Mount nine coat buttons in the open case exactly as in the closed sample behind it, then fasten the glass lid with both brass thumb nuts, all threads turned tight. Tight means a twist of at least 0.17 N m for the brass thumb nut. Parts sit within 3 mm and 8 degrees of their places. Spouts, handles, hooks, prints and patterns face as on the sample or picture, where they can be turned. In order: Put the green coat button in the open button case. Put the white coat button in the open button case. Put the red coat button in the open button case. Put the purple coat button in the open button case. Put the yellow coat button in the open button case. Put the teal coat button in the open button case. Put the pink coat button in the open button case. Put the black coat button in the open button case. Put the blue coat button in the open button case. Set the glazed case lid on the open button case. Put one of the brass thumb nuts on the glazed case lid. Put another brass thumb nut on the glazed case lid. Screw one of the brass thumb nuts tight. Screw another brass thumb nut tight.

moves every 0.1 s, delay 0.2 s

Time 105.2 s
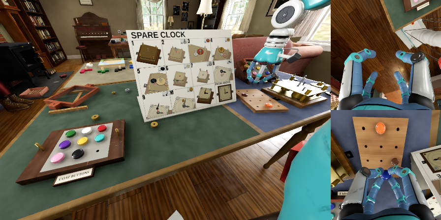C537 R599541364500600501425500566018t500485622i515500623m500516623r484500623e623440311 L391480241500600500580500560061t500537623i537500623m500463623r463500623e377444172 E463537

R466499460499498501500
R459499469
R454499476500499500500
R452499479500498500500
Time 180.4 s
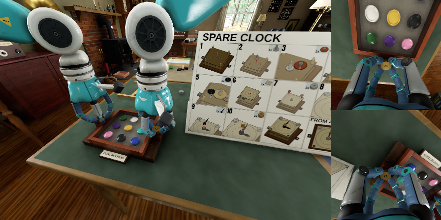C537 R496552307500600500422500563018t500484621i516500621m500515620r485500620e558460313 L453553317500600500545500411016t500516623i515500623m500486623r485500623e397475278 E490537

R500499499501552500500 L501500498500552500500e503495503
R500499499501549500500 L500500498500549501500
R500499499500531500500 L500500498500531501500
L500500498499512500500
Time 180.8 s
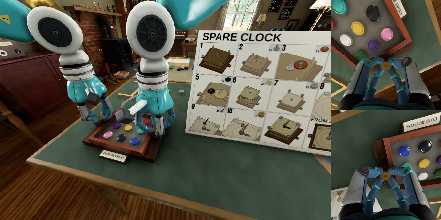C537 R496551307500600500488499599018t500484621i516500621m500515620r485500620e557459312 L453553317500600501472501404016t500516623i515500623m500486623r485500623e397472279 E490537

hold
R500499500500500500500 Lm501521487r520501488
R499499500500502500500 L500500498500502501500m501521488
R499499499500514500500 L500500498500513501500m501521488
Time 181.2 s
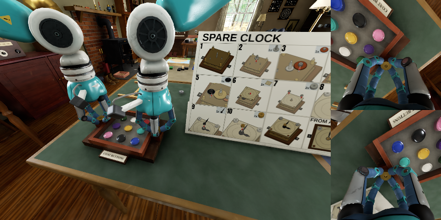C537 R496551307500600500498500600018t500484621i516500621m500515620r485500620e558460313 L453553317500600500462500408016t500516623i515500623m500486623r485500623e397472279 E490537

R500499499500527500500e499499500 L500500498500526500500i479501488m501521488
R500499500500532500500 L500500498500532500500i479501488m501521488r520501488
R499499499500531500500 L500500498500531500500i479501488m501521488
R499499500501520500500 L500500499500520500500i479501488m501521487
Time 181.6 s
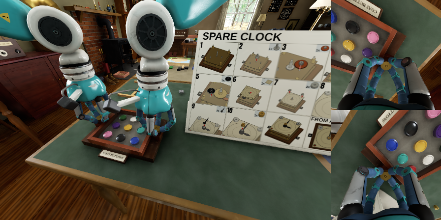C537 R496550307500600500530500595018t500484621i515500621m500515620r485500620e557458313 L453551317500600500434501425016t500516623i515500623m500486623r485500623e397471279 E490537

Li479501488m501521487
Li479501488m501521487r521501487
Li479501488m501521487r521501487
Rt500506498i490500495m499491496r511500495 Lt500488494i484501492m501516491r516501491
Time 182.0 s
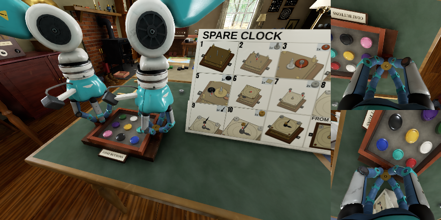C537 R496550307500600500546500589019t500483621i516500621m500515620r484500621e557458313 L453551317501600500422501437017t500516623i515500623m500486623r485500623e397471279 E490537

R500498499t500502499i496500498m500497498r504500498 Lt500496499i494500498m500506498r506500498
Rt500499500i501500500m500501500r499500500 L500499499t500501500i501500500m500499500r499500500
R499497500t500498500i502500500m500502500r498500500 L500497499t500502500i502500500m500498500r498500500
R500496500500496500500t500497500i503500500m500503500r497500500 L500497499500496501500t500503500i503500500m500497500r497500500
R500496499500477500500 L500497499500477500500t500504499i504500499m500496499r496500499
R500497499500458500500 L500497499500457500500t500508500i508500500m500490500r492500500
R500499499500448500500t500498501i503500501m500503501r497500501 L499498499500448500500t500506500m500491500r493500500
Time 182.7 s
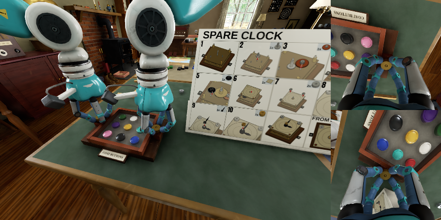C537 R496549307500600500533500594024t500480621i519500621m500518620r481500621e558458313 L453551317500600500432500427024t500520623i518500623m500483623r482500623e397471279 E490537

R500499499500446500500t500497501i504500501m500504502r496500501e499501500 L500498499501447500500m500494500
R501499499499446500500t500496502i505500502m500505503r495500502 L500499499501446500500
R500499499500446500500t500496501m500505502 L500499499500446500500
R500499499500446500500i503500501r497500501e499502500 L500499500500446500500
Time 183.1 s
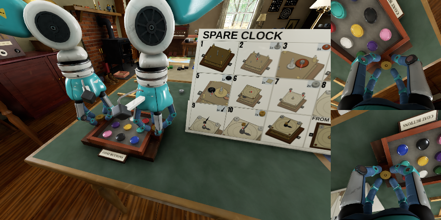C537 R496549307500600500456500590031t500477622i522500622m500522622r478500622e558458313 L453551316500600500504500400037t500526623i525500624m500475623r475500623e396472279 E490537

R500499499500446500500 L500498500500447500500
R500499499500446500500 L500498499500446500500
R500499499500446500500i501500500e500500500 L500499499500446500500
R500498499500446501500 L501499499501446500500
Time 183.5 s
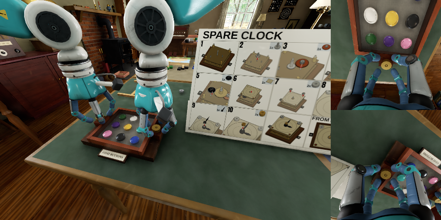C537 R496549307500600500405500530037t500475623i525500623m500525623r475500623e559459313 L453550317500600500575500434038t500526623i525500624m500475623r475500623e396474278 E490537

R500498499499446500500 L500498499501446500500
R501499499500447500500e499502500 L500498499500447500500
R500499500500447500500 L500499499500447500500
R500499500500446500500 L501500499500446500500
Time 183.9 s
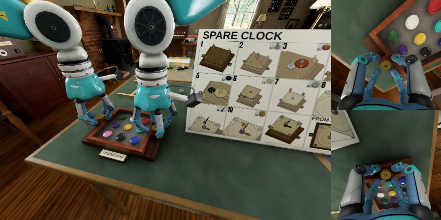C537 R496549307500600500412500452037t500475623i525500623m500525623r475500623e559460313 L453550317500600500600500508038t500526623i525500624m500475623r475500623e396476278 E490537

R500499499500446500500e500500500 L501499499500446500500
R501499499500446501500 L500499499501446500500
R500499499500446501500 L500500499501446500500
R500500499500446500500e500501500 L500500499500446500500
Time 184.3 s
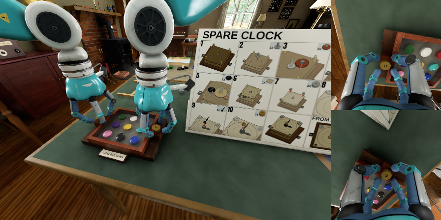C537 R496549307500600500474500404037t500475623i525500623m500525623r475500623e559460313 L453551317500600500563499578038t500526623i525500624m500475623r475500623e395479277 E490537

R500500499500450500500 L500499499500450500500
R500499499500468500500 L500499499500469500500
L501499499500489500500
hold
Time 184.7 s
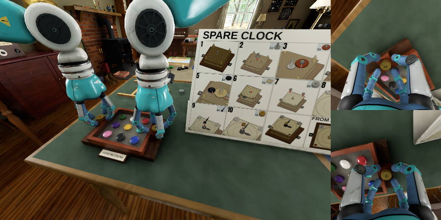C537 R496549307500600500539500408037t500475623i525500623m500525623r475500623e559461313 L453551316500600500502500600038t500526623i525500624m500475623r475500623e395481276 E490537

R500499499500500500500
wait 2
R501499500t500503500i496500500m500496500r504500500 L500499499t500495500i495500500m500504500r505500500
Rt500504500m500495500 Lt500494500i494500500m500505500
Rt500504500i496500500m500495500r504500500 L500499498t500494500i494500500r505500500
